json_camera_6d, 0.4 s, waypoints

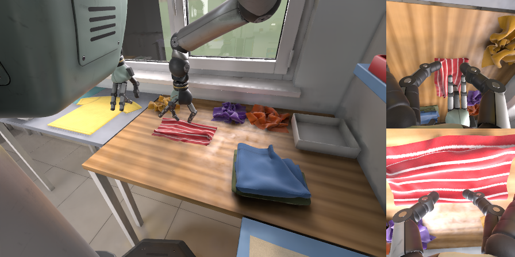R -44 -43 791, 3 81 59, -94 -18 30, 39, tips 0 -29 145, 23 103 129, 0 28 147, -23 102 129. L -264 -136 772, 18 76 62, 34 -64 69, 31, tips 0 25 145, 23 -102 129, 0 -23 147, -23 -103 129. Base. Camera 482, -5 -81 -58
{"right": {"position": [-0.044, -0.043, 0.791], "rotation": [-0.344, 0.564, -0.750, -0.938, -0.179, 0.296], "gripper": 0.039, "thumb": [0.000, -0.029, 0.145], "index": [0.023, 0.103, 0.129], "middle": [0.000, 0.028, 0.147], "ring": [-0.023, 0.102, 0.129]}, "left": {"position": [-0.264, -0.136, 0.772], "rotation": [-0.924, -0.086, 0.373, 0.338, -0.641, 0.689], "gripper": 0.031, "thumb": [0.000, 0.025, 0.145], "index": [0.023, -0.102, 0.129], "middle": [0.000, -0.023, 0.147], "ring": [-0.023, -0.103, 0.129]}, "base": [0.000, 0.000, 0.000]}

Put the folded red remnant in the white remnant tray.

{"right": {"position": [-0.045, -0.008, 0.819], "rotation": [-0.342, 0.565, -0.751, -0.939, -0.179, 0.293], "gripper": 0.038, "thumb": [0.000, -0.029, 0.145], "index": [0.023, 0.103, 0.129], "middle": [0.000, 0.028, 0.147], "ring": [-0.023, 0.102, 0.130]}, "left": {"position": [-0.263, -0.136, 0.772], "rotation": [-0.924, -0.086, 0.373, 0.338, -0.640, 0.690], "gripper": 0.030, "thumb": [0.000, 0.025, 0.145], "index": [0.023, -0.102, 0.129], "middle": [0.000, -0.023, 0.147], "ring": [-0.023, -0.103, 0.129]}, "base": [0.000, 0.000, 0.000]}
